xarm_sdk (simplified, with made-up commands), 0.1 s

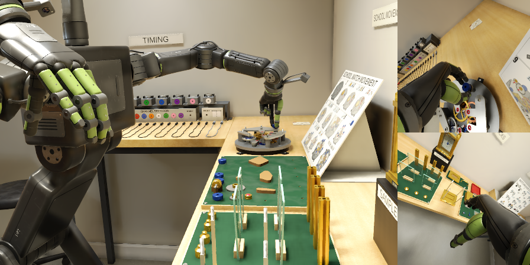R 350 -457 254, 0 0 -100, 100 0 0, 96, tips 15 -12 123, 21 106 124, 4 106 125, -13 107 122, -28 104 102. L 459 514 69, 1 0 -100, 32 -95 0, 24, tips 15 -27 124, 24 -66 125, 6 -67 125, -10 -41 66, -21 -40 59. Base. Camera 683 -835 344, -36 91 -21, 93 35 -5
right.set_servo_cartesian([350.0, -457.4, 254.2, -179.9, 0.0, 90.0])
right.set_gripper_position(850)
right.move_thumb(14.9, -12.0, 123.1)
right.move_index(21.1, 105.6, 124.2)
right.move_middle(4.0, 106.3, 125.3)
right.move_ring(-12.5, 106.7, 121.6)
right.move_little(-28.1, 104.4, 102.2)
left.set_servo_cartesian([458.6, 513.9, 69.1, 179.8, -0.3, 18.6])
left.set_gripper_position(216)
left.move_thumb(14.9, -27.2, 124.5)
left.move_index(24.0, -66.5, 125.4)
left.move_middle(6.1, -66.7, 125.5)
left.move_ring(-10.0, -40.6, 66.4)
left.move_little(-21.1, -39.6, 59.1)
base.move(0.0, 0.0, 0.0)

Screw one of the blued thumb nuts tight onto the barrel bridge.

right.set_servo_cartesian([350.2, -457.3, 254.1, -179.9, -0.1, 90.0])
left.set_servo_cartesian([458.4, 514.2, 68.8, 179.8, -0.1, 43.7])
left.set_gripper_position(215)
left.move_thumb(14.9, -27.3, 124.5)
left.move_index(24.0, -67.0, 125.6)
left.move_ring(-10.0, -40.6, 65.9)
left.move_little(-21.6, -39.6, 58.4)
base.move(-0.1, 0.0, 0.0)
